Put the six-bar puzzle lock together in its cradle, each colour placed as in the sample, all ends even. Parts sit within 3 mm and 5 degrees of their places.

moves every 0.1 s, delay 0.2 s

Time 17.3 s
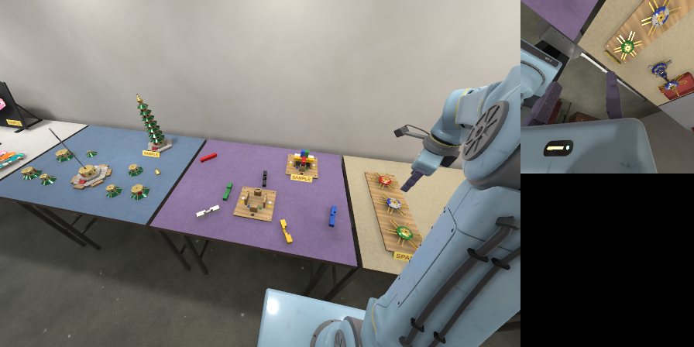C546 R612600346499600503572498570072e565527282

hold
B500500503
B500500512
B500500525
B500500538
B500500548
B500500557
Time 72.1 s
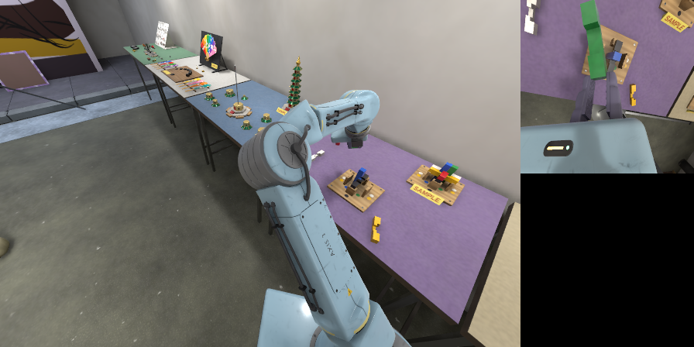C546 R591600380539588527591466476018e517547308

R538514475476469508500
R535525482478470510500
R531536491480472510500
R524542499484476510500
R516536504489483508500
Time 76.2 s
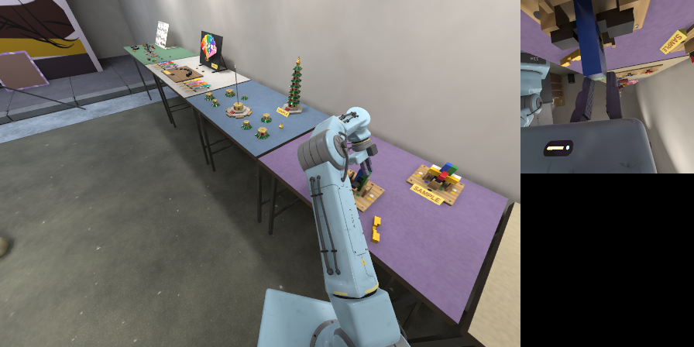C546 R607630380539578451579500562018e540576340

hold
hold
R500500500
R500500500500500500511
hold
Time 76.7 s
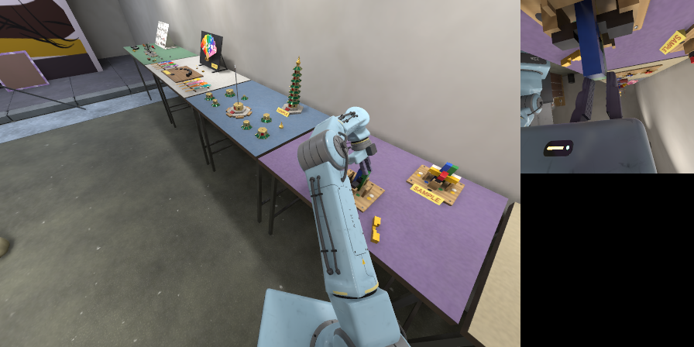C546 R607630380539578451579500562018e541576340

hold
hold
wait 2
R500498501
R500494503
R498487505499497501500
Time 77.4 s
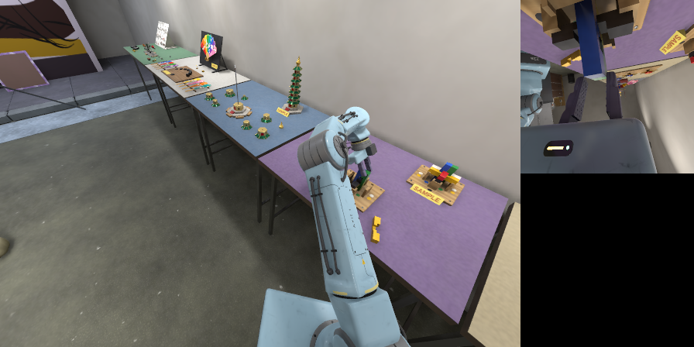C546 R607630381539578451579500562030e541576340

R496482508498492504510
R494485509496483509500
R493490510493473514500
R491493511491465517500
R490496512490461517500
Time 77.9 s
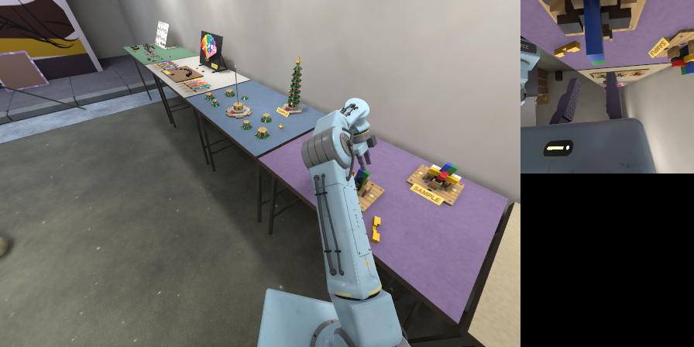C546 R605623384540579455565510575040e542573339

R489499513489459516500
R488500513489459515500
R487500514489458514500
R486500515489457512500
R486501516488457509500
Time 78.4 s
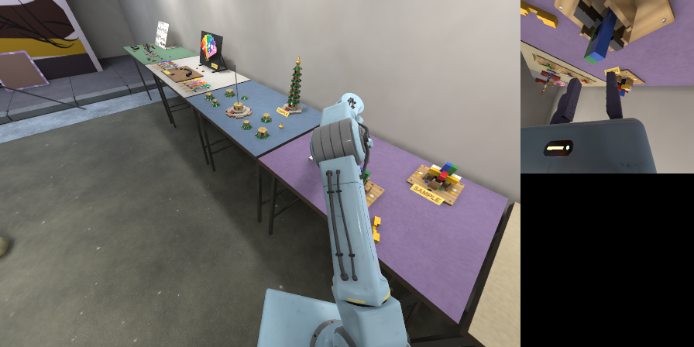C546 R598622392544586472481539590040e545563333

R485502516488457508500
R484502517488457507500
R484503517488457505500
R484504518487456503500
R484505518487456502500
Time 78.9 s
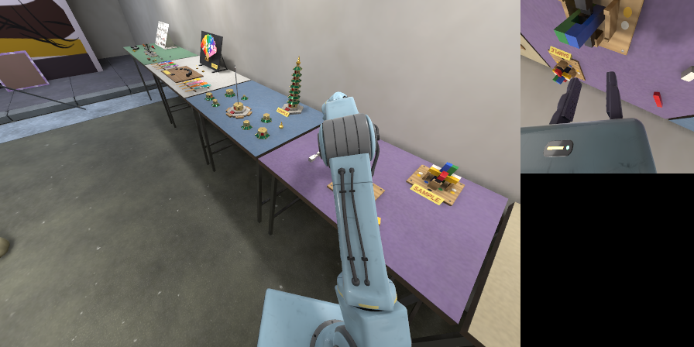C546 R590623401546588490419547536040e546559330

R484507518487456500500
R484508517487457498500
R484509517486456496500
R485510517486456495500
R485511516486458494500
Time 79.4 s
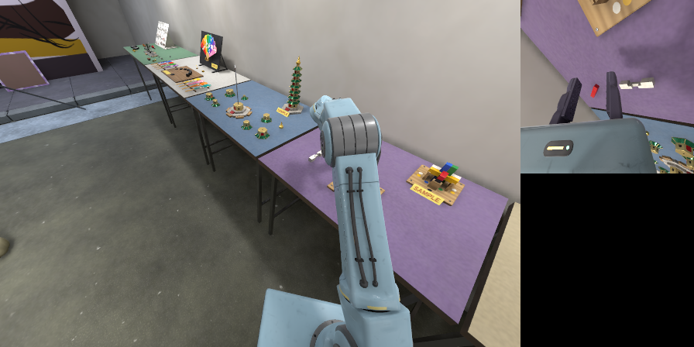C546 R582626410549587505421547461040e547558329

R486512515486458492500
R486514515486458490500
R487515514487459489500
R488517513486459487500
R490518512486459485500
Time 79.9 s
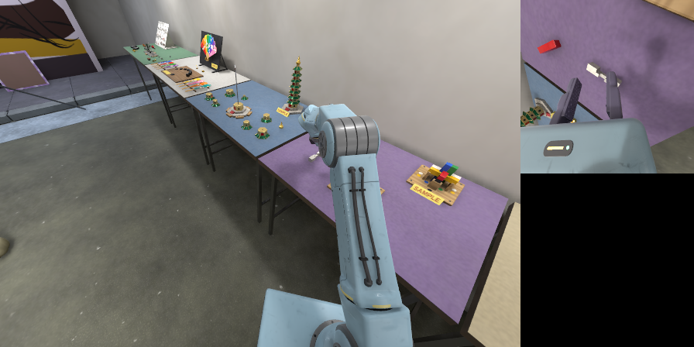C546 R574633418550584522483535408040e547560331

R491521511486462485500
R492522509487466485500
R493519507491475488500
R495514504495485493500
R498508502498494497500
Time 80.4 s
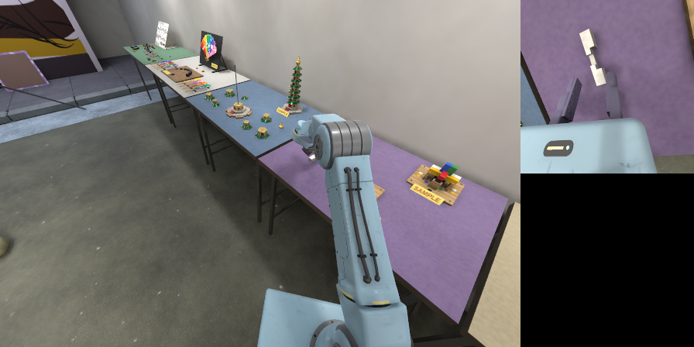C546 R569644424551578538555505416040e546564333

R500502501
hold
hold
hold
R500504502
R499509503
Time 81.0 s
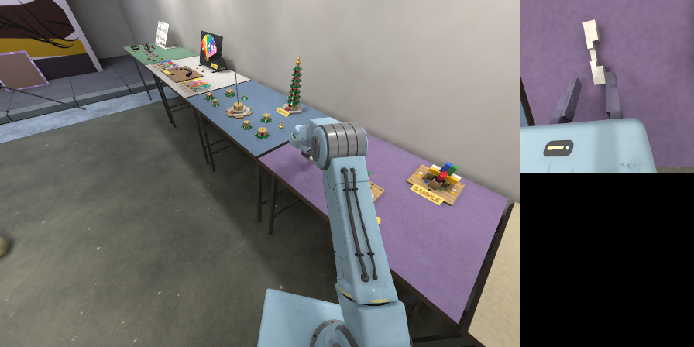C546 R568647425551576540562500421040e545566335

R500513504
R501514504
R503513504
R502511504
R501507503
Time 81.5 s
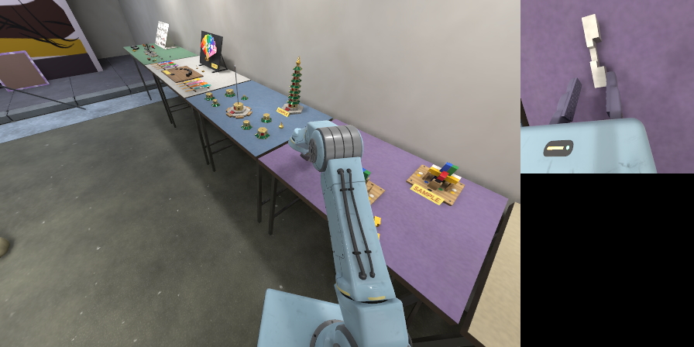C546 R568651426551576540562500421040e545569337

R500504502
hold
hold
R500500500500500500460
hold
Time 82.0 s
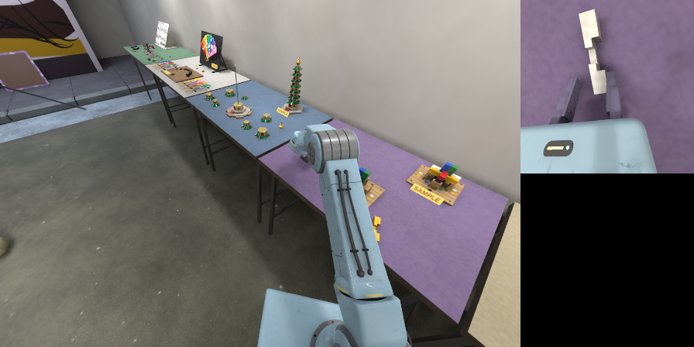C546 R569655428551576540562500421040e545572339

hold
hold
hold
hold
hold
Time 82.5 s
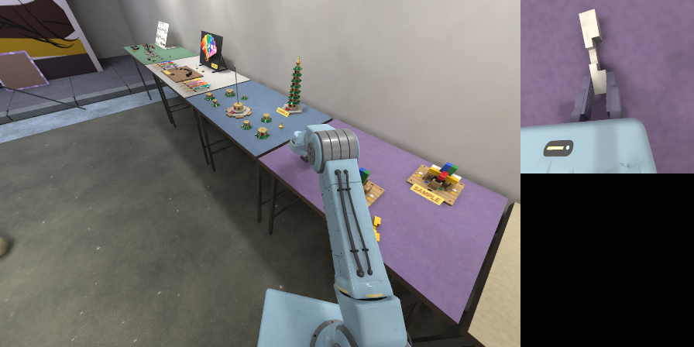C546 R569655428551576540562500421019e545572339

hold
R500496500
R500491500
R501480499502501502500
R502470498504502504500
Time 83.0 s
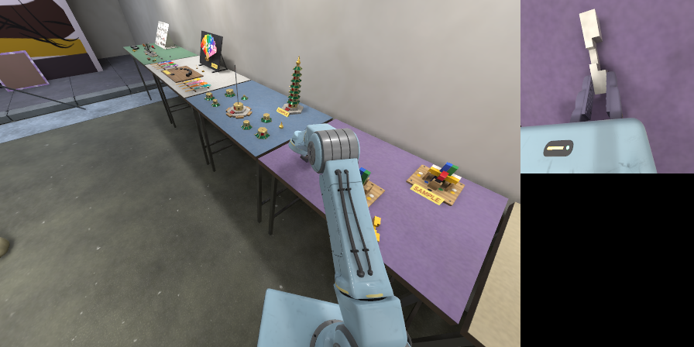C546 R569653428551576540562500421018e545571338

R505457496509503509500
R507450495514506514500
R511446491517509520500
R515447488518512524500
R521452482514516527500
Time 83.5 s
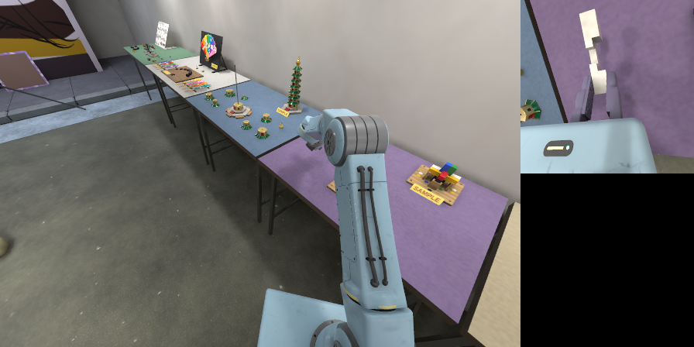C546 R572630425538577551551528419018e553554326

R525458478508520528500
R530470473499524527500
R532483470491527524500
R531496470483528519500e512503501
R526506472477526513500e501513515
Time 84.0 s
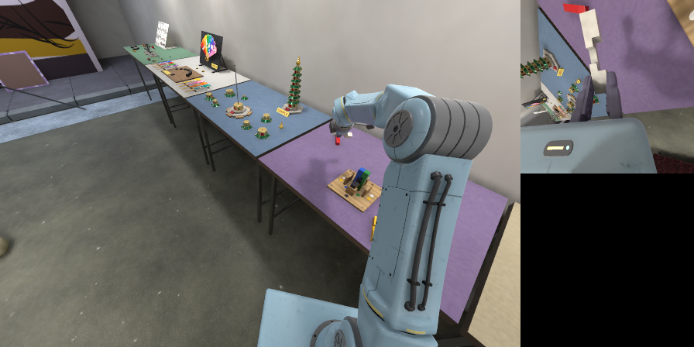C546 R584611414521584549502550413018e567543313

R522514475474525507500e495521526
R520518478473523501500e494528532
R516521481473520498500e490535537
R513522484474518496500e487540539
R510521485474516494500e490545538
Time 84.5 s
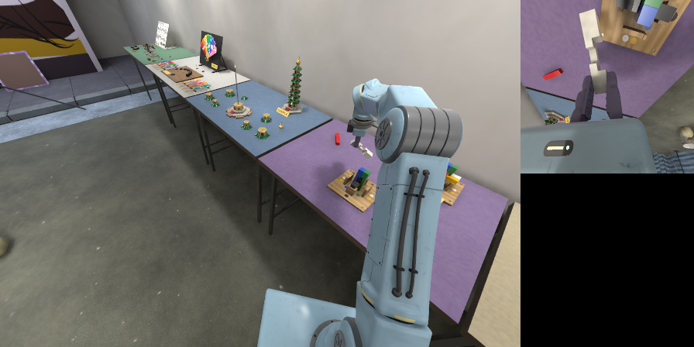C546 R598617399520598495450505413018e568554324

R509522486474515492500
R508524488475513491500
R506523489477511491500
R503521493482508492500
R502518497488506494500
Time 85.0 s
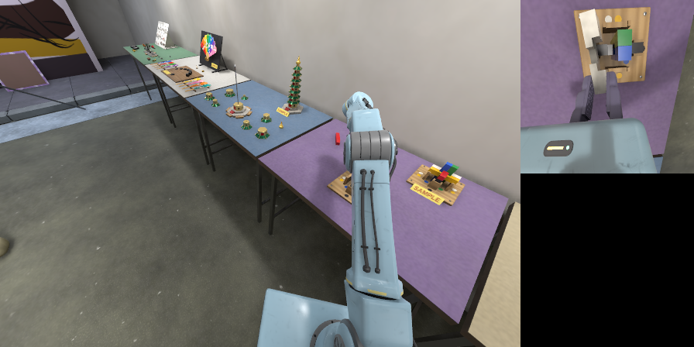C546 R603627393524584452430481431018e566573339

R502510499494503497500
R501503499
hold
hold
hold
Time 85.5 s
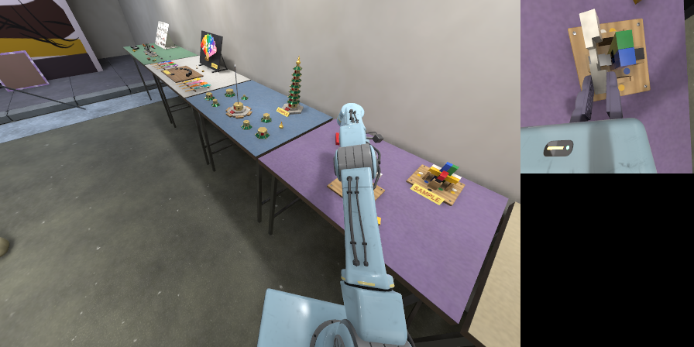C546 R604633392525574438423476440018e567588346

R498507499499496500500
R495512499499493500500
R493512498500494500500
R494507496500496500500
R495504496
R496501497
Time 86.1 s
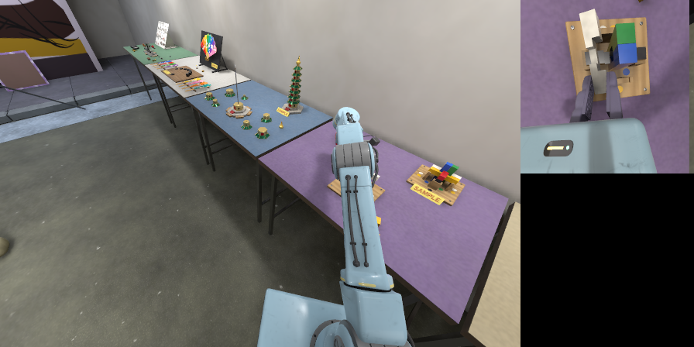C546 R602637391530574439428475435018e563585345

R498500497
R500500496
R501500497500503500500
R500500499500506500500
R498500499500506500500
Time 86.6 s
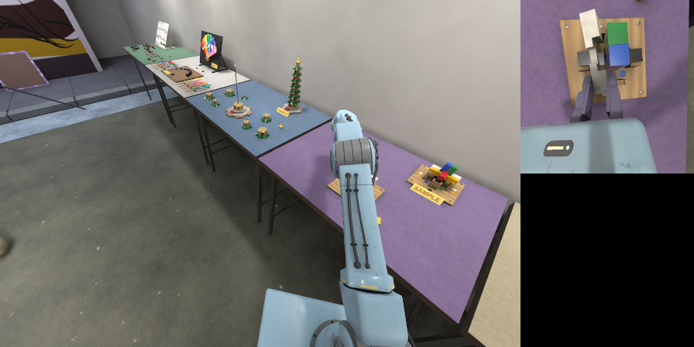C546 R601638389530574439429475435018e562582344

R496500498500505500500
R496500498
R498501499
R499502499
R500503500
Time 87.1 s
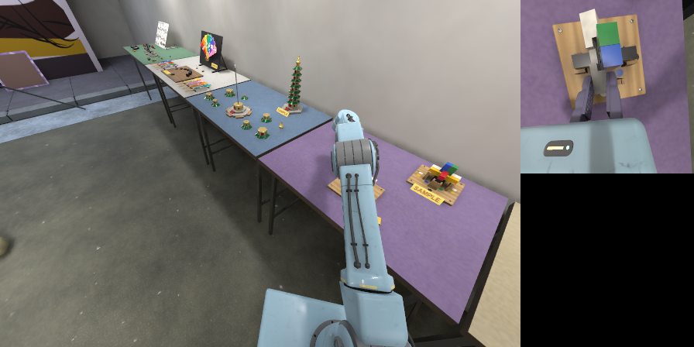C546 R599638388525574437423475441018e562583344

R501502501
R502501501502500498500
R501502500506500493500
R498503499510500488500
R497503499510500488500
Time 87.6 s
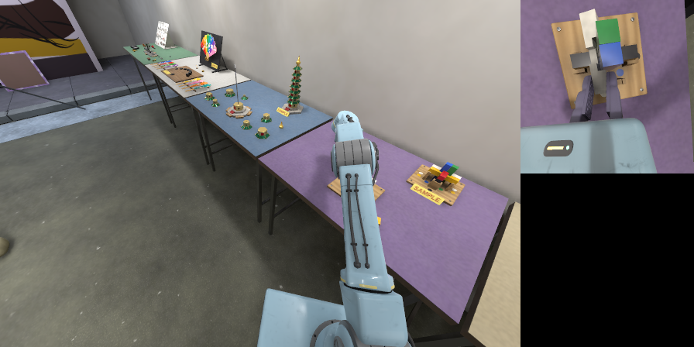C546 R600639388527574439423479440018e561581343

R497502499508500491500
R498502499504500495500
R499501499501500498500
R500503500
R500503500
